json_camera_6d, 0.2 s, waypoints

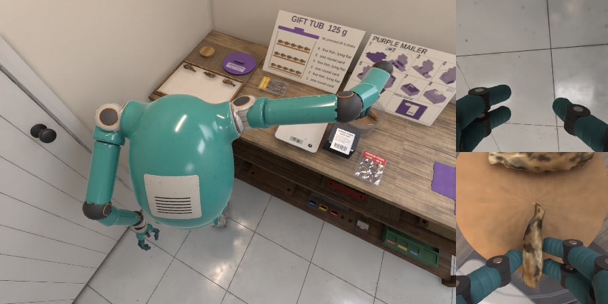R 569 -177 1050, 4 51 86, 33 80 -49, 16, tips 0 -17 145, 12 17 146, -12 16 146. L -418 494 1275, 13 74 66, 64 -57 52, 39, tips 0 29 146, 12 -28 146, -12 -28 146. Base. Camera 1678, -3 -51 -86
{"right": {"position": [0.569, -0.177, 1.050], "rotation": [0.944, -0.300, 0.138, 0.328, 0.805, -0.495], "gripper": 0.016, "thumb": [0.000, -0.017, 0.145], "index": [0.012, 0.017, 0.146], "middle": [-0.012, 0.016, 0.146]}, "left": {"position": [-0.418, 0.494, 1.275], "rotation": [-0.756, -0.356, 0.550, 0.642, -0.567, 0.516], "gripper": 0.039, "thumb": [0.000, 0.029, 0.146], "index": [0.012, -0.028, 0.146], "middle": [-0.012, -0.028, 0.146]}, "base": [0.000, 0.000, 0.000]}

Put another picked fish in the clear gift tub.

{"right": {"position": [0.567, -0.170, 1.060], "rotation": [0.944, -0.300, 0.137, 0.328, 0.805, -0.494], "gripper": 0.002, "thumb": [0.000, -0.009, 0.142], "index": [0.012, 0.012, 0.144], "middle": [-0.012, 0.009, 0.144]}, "left": {"position": [-0.417, 0.494, 1.275], "rotation": [-0.758, -0.353, 0.548, 0.638, -0.575, 0.512], "gripper": 0.040, "thumb": [0.000, 0.028, 0.145], "index": [0.012, -0.028, 0.146], "middle": [-0.012, -0.028, 0.146]}, "base": [0.000, 0.000, 0.000]}
